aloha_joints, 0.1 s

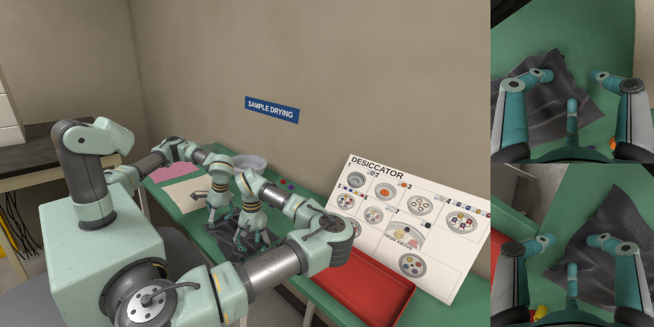R joints 96 19 -90 112 -126 121 138, 417 -64 16, 1 -14 -99, -5 99 -14, 57, tips 0 -38 146, 29 17 145, -32 19 145. L joints 94 31 -87 120 -129 126 137, 405 137 17, -1 14 -99, -5 99 14, 60, tips 0 39 146, 34 -20 145, -31 -18 145. Torso joints 246. Base. Camera -9 -484 616, 60 67 -44, 76 -65 3
[1.639, 0.545, -1.513, 2.090, -2.249, 2.201, 2.392, 0.42, 0.000, 0.039, 0.146, 0.034, -0.020, 0.145, -0.031, -0.018, 0.145, 1.677, 0.339, -1.565, 1.954, -2.201, 2.119, 2.404, 0.40, 0.000, -0.038, 0.146, 0.029, 0.017, 0.145, -0.032, 0.019, 0.145, 0.246, 0.000, 0.000, 0.000]

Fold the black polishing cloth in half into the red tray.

[1.638, 0.549, -1.515, 2.091, -2.249, 2.200, 2.390, 0.54, 0.000, 0.039, 0.146, 0.044, -0.027, 0.145, -0.042, -0.024, 0.146, 1.675, 0.344, -1.569, 1.958, -2.202, 2.118, 2.402, 0.52, 0.000, -0.039, 0.146, 0.041, 0.023, 0.147, -0.042, 0.025, 0.145, 0.246, 0.000, 0.000, 0.000]
